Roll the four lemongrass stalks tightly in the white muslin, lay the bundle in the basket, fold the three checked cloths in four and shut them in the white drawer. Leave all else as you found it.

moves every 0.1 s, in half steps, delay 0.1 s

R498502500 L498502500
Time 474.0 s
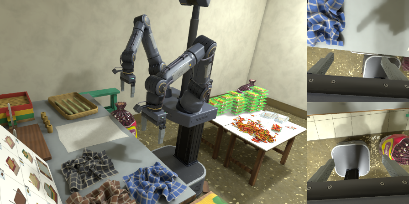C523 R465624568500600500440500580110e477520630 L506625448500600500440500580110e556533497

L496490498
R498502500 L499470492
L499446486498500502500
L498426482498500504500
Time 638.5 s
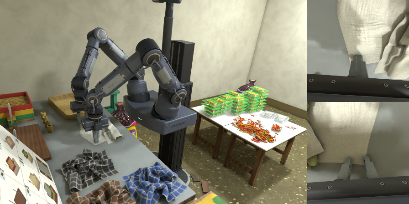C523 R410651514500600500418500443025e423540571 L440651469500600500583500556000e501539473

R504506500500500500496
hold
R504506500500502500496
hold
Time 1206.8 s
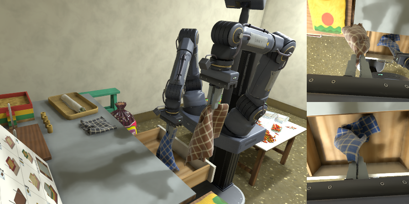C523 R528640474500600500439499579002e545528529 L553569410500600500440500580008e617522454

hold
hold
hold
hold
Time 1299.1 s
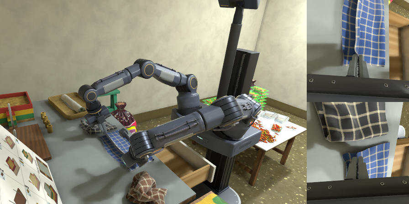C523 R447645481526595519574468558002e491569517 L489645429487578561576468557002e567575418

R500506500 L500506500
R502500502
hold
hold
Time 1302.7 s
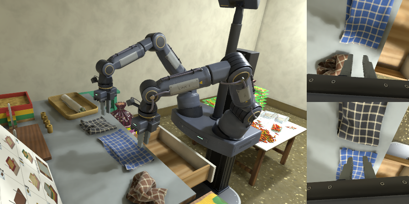C523 R448622490500600500555500584022e504536539 L498622428495600507568499573022e575541437

hold
hold
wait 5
R500500504494496497523 L497500514500502500512
R495502506486492495500 L489502529498502500500
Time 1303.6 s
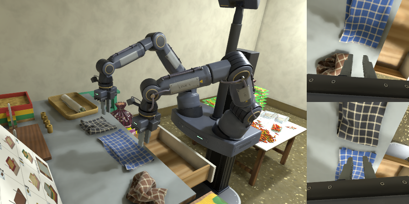C523 R448622491500600500554500584022e504536539 L498622428495600507568499573022e575540437

R491502511479486492500 L481504549498504498500
R489504513475482492500 L477504558496506498500
R489504515473480491500 L474504562496506498500
R491504513473480489500 L474504560496506500500
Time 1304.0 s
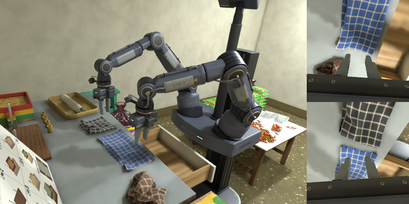C523 R446622492506599487546509588040e501537545 L494622437496600505570499571034e571540440

R491502513473480489500 L475504558496506500500
R489502513473480489500 L474506562496506498500
R491504513473480489500 L474506562498504498500
R491504513473480489500 L474506560498506498500
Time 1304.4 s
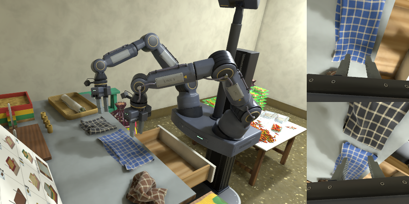C523 R444623495515595472536521591045e495540554 L489624448497600503573500569034e565542447

R491502515473480489500 L474506560496506498500
R491500515475482490500 L474506562496506498500
R493502513477482492500 L474514564498504500500
R495502512479484492500 L470522566498504500500
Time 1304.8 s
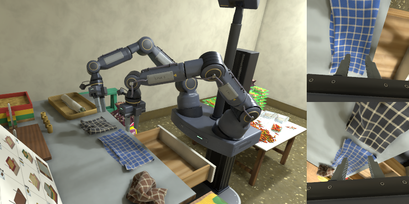C523 R441624498528585456524538589045e489547560 L482625462500600500576500565034e558545454

R495500510481486492500 L466530569
R495500510481486492500 L463536573500502502500
R495500510482488494500 L465538573500502504500
R495500510482488494500 L465538573
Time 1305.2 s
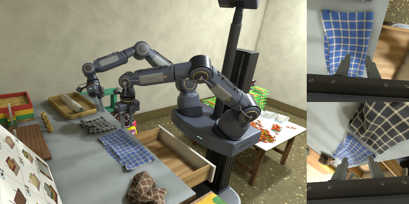C523 R439625501538576448517550585045e484554563 L475631477500600499577500564034e549551463

R495498510485488493500 L465536571498502502500
R497500510485488493500 L468534567500504502500
R499500508488490495500 L477526550
R502498504492494497500 L485516533
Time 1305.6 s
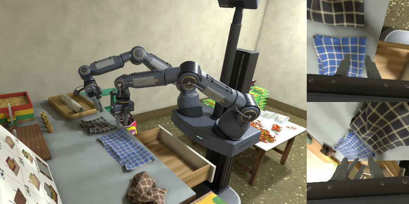C523 R437625503547568443512559580045e480562565 L467639492499600498578502562034e542560473

L495506516500500502500
hold
hold
L502498498
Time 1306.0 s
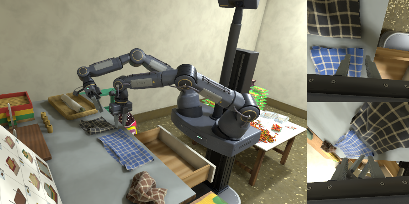C523 R437625504549565442511562578045e479564565 L465642496498600498578503562034e540563477

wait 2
R502498498
L504498498
hold
L502498498
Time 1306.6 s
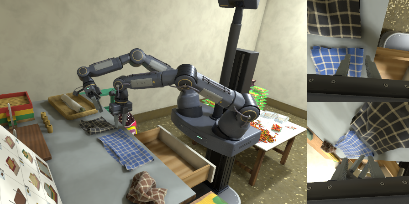C523 R437625503549565442511562578045e479564565 L465642496498600498579503562034e540563477

hold
hold
L504506500
L504514500
L502524498
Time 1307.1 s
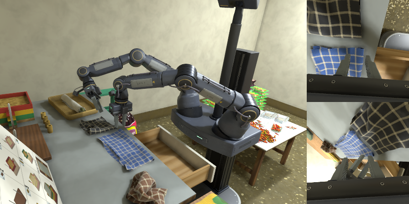C523 R437625503549565442511562578045e479564565 L465642496498600498579503562034e540563477

L502528498
L502530500
L504530500
L504522498
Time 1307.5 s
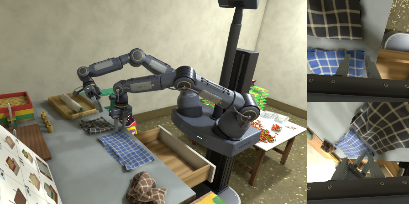C523 R437625503549565442511562578045e479564565 L465648496498600498579503562034e539566477

L502514498
hold
hold
hold
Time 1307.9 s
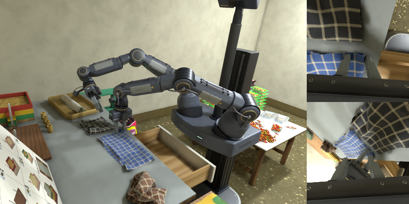C523 R437625503549565442511562578045e479564565 L465651496498600498578503562034e538567476

L504502500500500500492
hold
hold
L504502500500500500492
L504502500
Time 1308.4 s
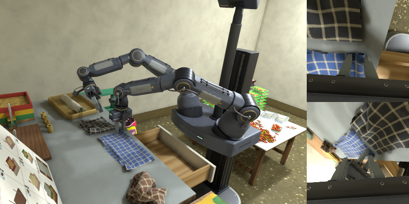C523 R437625503549565442511562578045e479564565 L465651496497600498578503562020e538567476

L504502500500500498492
hold
L502502498500500500495
hold
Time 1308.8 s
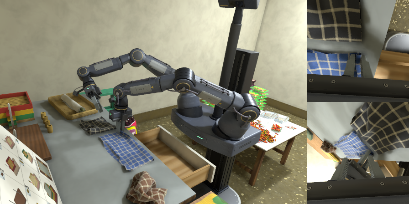C523 R437625503549565442511562578045e479564565 L465651496498600498578503562010e538567477

hold
hold
L504502498500500500496
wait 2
L502492498502502504500
L502480496503502510500
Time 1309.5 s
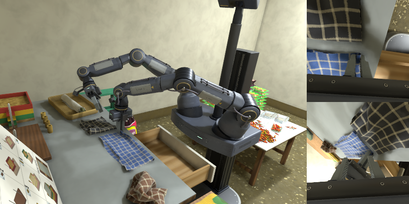C523 R437625503549565442511562578045e479564565 L465651496497600498578503562010e538567476

R504496498 L503464494506504517500
L505454492510504521500
L503450488512504523500
L503452488512504525500
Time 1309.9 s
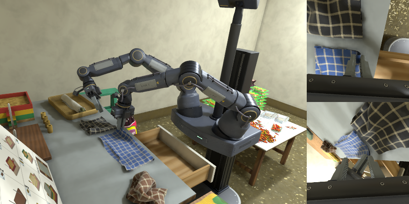C523 R437625503549565442511562578045e479564565 L465644494485599504579510560010e543558471

L501454486512506527500
L503454486514506527500
L503454486514504527500
L503458486512504525500
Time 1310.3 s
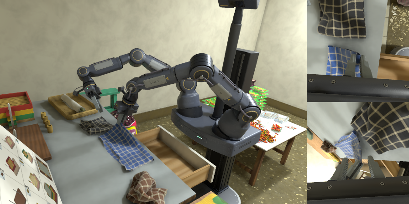C523 R437625503549565442511562578045e479564565 L465635492467593513579520559010e551548462

L503466488508504519500
L503478492505502511500
L502488496504500504500
L502496500502500502500
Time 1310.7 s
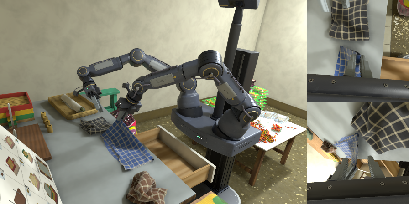C523 R437625503549565442511562578045e479564565 L465629490456588519577526558010e558544455

hold
hold
hold
R511504493502498496495
R521512486505498490500
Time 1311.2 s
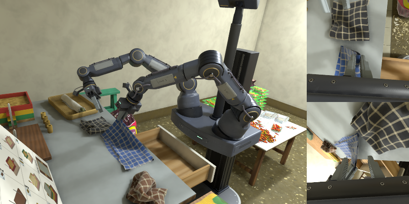C523 R437625503549565442511561578045e479564565 L465629490456588519577526559010e558543455

R532520477509496485500
R537524473512496483500
R539526467512496481500
R541526470512496481500
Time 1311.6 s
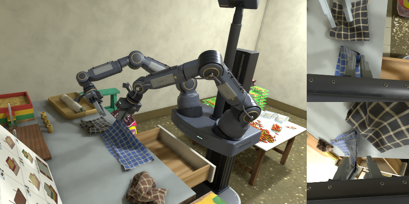C523 R443630498558563448515555582040e478567561 L465629490456588519577526559010e558543455

R541526470512496481500
R539526471512496481500
R539526469507496487500
R539526467
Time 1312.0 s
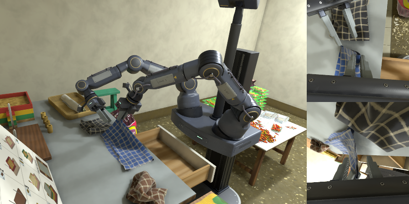C523 R451636492568558455520545587040e476572554 L465629490456588519577526559010e558543455

R539526469
R535522473
R526518478
R519512486
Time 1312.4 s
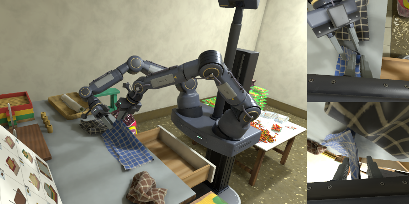C523 R458641486569557455520545587040e477572552 L465629490456588519577526559010e558543455

hold
hold
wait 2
R502498500500500500492
hold
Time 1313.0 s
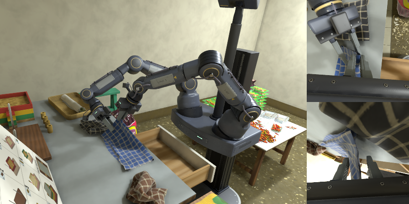C523 R460643485568558455520545587040e477572551 L465629490456588519577526559010e558543455

hold
hold
R504498498500500500492
hold
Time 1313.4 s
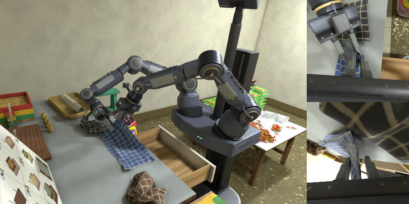C523 R460642485569557455520545587025e477572551 L465629490456588519577526559010e558543455

R502498500500500500492
R502498500
R502498500502500500493
hold
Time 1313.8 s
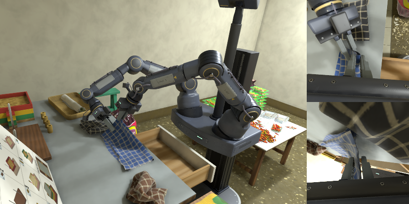C523 R460642485569557455520545587009e477572551 L465629490456588519577526559010e558543455

R502498500500500500497
hold
R502498500500500500497
hold
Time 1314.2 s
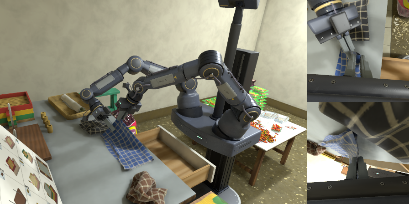C523 R460642485569557455520544587002e477572551 L465629490456588519577526559010e558543455

hold
hold
L502498500500500500520
hold
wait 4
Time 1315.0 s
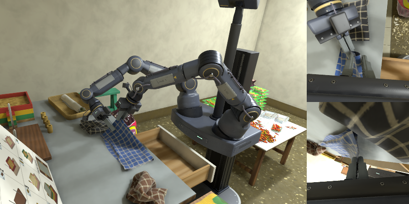C523 R460642485569557456520544588002e477572551 L465629490456588519577526559024e558543455

hold
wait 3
L512478495
L525458488
R504498498 L546444478498500498500
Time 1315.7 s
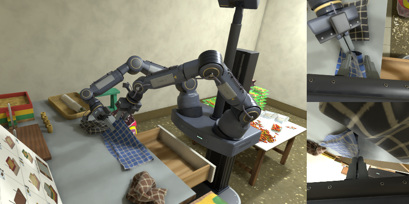C523 R460643485569557456520544588002e477572551 L466628489456588519577525559030e559543455

L563446468496498496500
L580456457497494492500
L589470452495492488500
L593478448495492486500
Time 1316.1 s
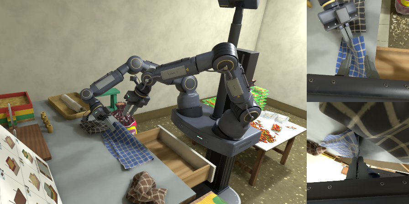C523 R460643485569557456520544588002e477572551 L475618484458589517577525559030e571534452

L593478448493492485500
L593480448493492485500
L593480448493492485500
L593482446495492486500
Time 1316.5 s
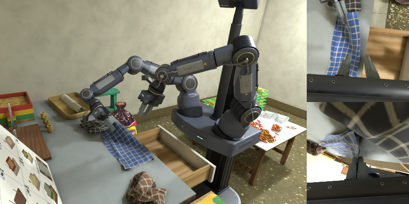C523 R460642485569557456520544588002e477572551 L496613473466594511575520563030e586526449

L592484444495492488500
L590494438493492487500
L586504436493494487500
L580510433495494489500
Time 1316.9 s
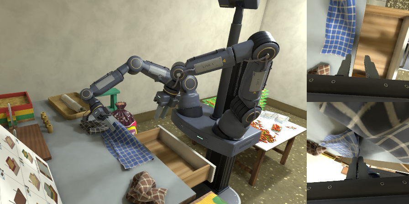C523 R460642484569557456520544588002e477572551 L515610461475597505573516567030e602522449

L583512429495494489500
L583512429495494489500
L583512431495494489500
L580512433495494489500
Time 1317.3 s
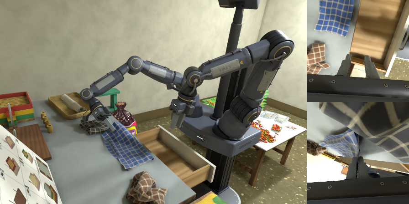C523 R460642484569557456520544588002e477572551 L532612447482598501571513569030e614520449

L580512433493494489500
L576512435495494489500
L572510440495496489500
L554508455497496492500
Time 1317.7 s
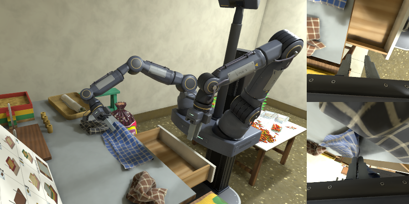C523 R460642484569557456520544588002e477572551 L549615433489599497569510572030e622520452

L537504469496496496500
L517502488
L508500497
hold
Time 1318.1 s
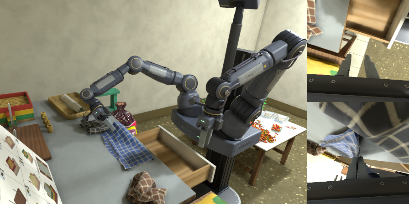C523 R460642484569557456520544588002e477572551 L557617426493600495567509573030e625519453

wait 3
L500498502
hold
L500500502
hold
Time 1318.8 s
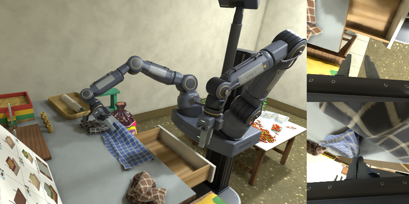C523 R460642484569557456520544588002e477572551 L557616426493600495567509573030e625519453

hold
hold
R502496500495498508500
R504492498491494513500
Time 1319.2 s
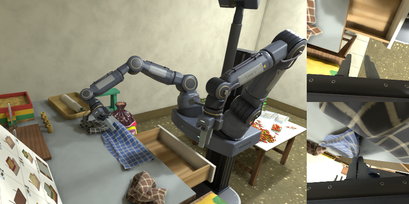C523 R460642484569557456520544588002e477572551 L557617426493600495567509573030e625519453

R507486495488490521500
R505484492486488525500
R505482490483488527500
R505482492483488529500e510468519
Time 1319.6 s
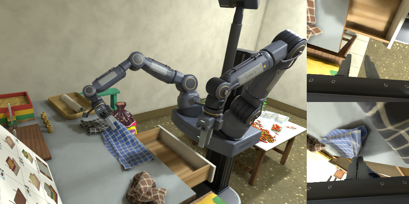C523 R461640483562564455506554584002e478567552 L557617426493600495567509573030e625519453

R505482490483488529500
R505482492483486529500
R505482490483486527500
R505482490483488527500
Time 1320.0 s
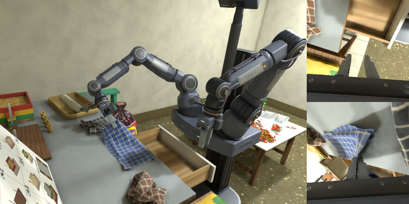C523 R461637481553570452486563576002e481560556 L557617426493600495567509573030e625519453

R505482490483488527500
R507482491483488529500
R507482491483486529500
R507484491483486527500
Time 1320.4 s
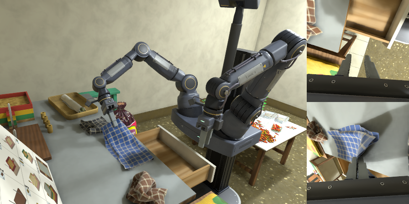C523 R462633479544573448467567566002e484554560 L557617426493600495567509573030e625519453

R507482487490488525500
R512480483496492524500
R518476476508496523500
R523476470520500520500
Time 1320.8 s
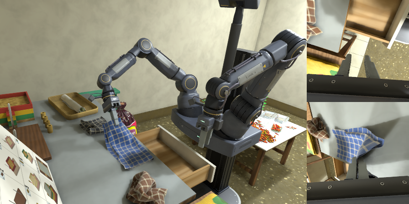C523 R464630476535577446450563559002e487549561 L557617426493600495567509573030e625519453

R525474466524502518500
R525476464524502518500
R525480466524502520500
R525482464526502520500
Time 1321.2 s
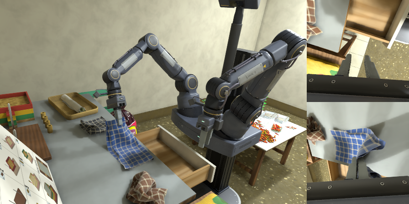C523 R469625468523589460444545569002e495541552 L557617426493600495567509573030e625519453

R525486466526502520500
R525492466526502520500
R525498468526504520500
R527500466528504521500
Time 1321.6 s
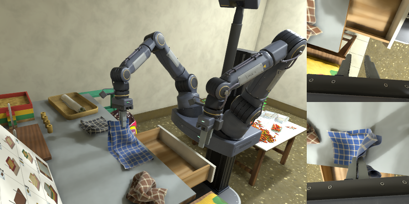C523 R474623461508597478440523576002e503537540 L557617426493600495567509573030e625519453

R525504468528502521500
R525506468528502521500
R525508468526502520500
R525512468524502520500
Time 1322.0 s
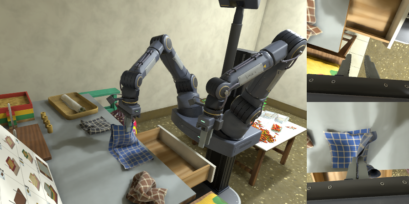C523 R479624454493600498440498580002e511538525 L557617426493600495567509573030e625519453

R525520470524502520500
R527524470524502518500
R525526472522502518500
R520524474521502516500
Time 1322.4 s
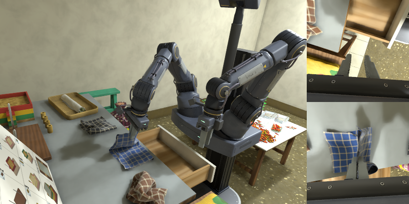C523 R484628447480597515443476578002e519544510 L557617426493600495567509573030e625519453

R518518480517502514500
R511510489511500509500
R506504497
hold
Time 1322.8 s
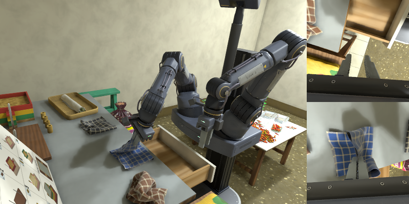C523 R488632443472592526446462575002e526552499 L557617426493600495567509573030e625519453

hold
R500500502
hold
hold
